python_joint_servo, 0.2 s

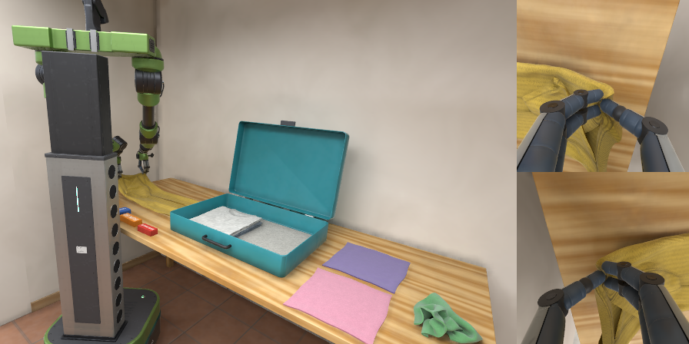R joints -22 34 49 24 -55 137, 649 37 116, -5 -6 -100, -56 -82 8, 0, tips 0 -6 141, 12 7 144, -12 8 144. L joints -18 0 98 -34 -86 -108, 474 149 116, -5 -7 -100, 56 82 -8, 0, tips 0 5 140, 12 -8 144, -12 -8 144. Torso joints 751. Base. Camera -1372 -757 636, 97 -1 -23, 0 -100 6
right.servo_j([-0.378, 0.598, 0.852, 0.412, -0.956, 2.395])
right.gripper.move(0.000)
right.move_thumb(0.000, -0.006, 0.141)
right.move_index(0.012, 0.007, 0.144)
right.move_middle(-0.012, 0.008, 0.144)
left.servo_j([-0.307, -0.008, 1.711, -0.585, -1.510, -1.886])
left.gripper.move(0.000)
left.move_thumb(0.000, 0.005, 0.140)
left.move_index(0.012, -0.008, 0.144)
left.move_middle(-0.012, -0.008, 0.144)
torso.move(0.751)
base.move(0.000, 0.000, 0.000)

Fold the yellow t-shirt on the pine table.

right.servo_j([-0.378, 0.605, 0.821, 0.418, -0.934, 2.383])
right.move_thumb(0.000, 0.014, 0.129)
right.move_index(0.012, -0.011, 0.134)
right.move_middle(-0.012, -0.011, 0.135)
left.servo_j([-0.307, -0.008, 1.691, -0.586, -1.493, -1.874])
left.move_thumb(0.000, -0.014, 0.129)
left.move_index(0.012, 0.010, 0.135)
left.move_middle(-0.012, 0.010, 0.135)
torso.move(0.771)
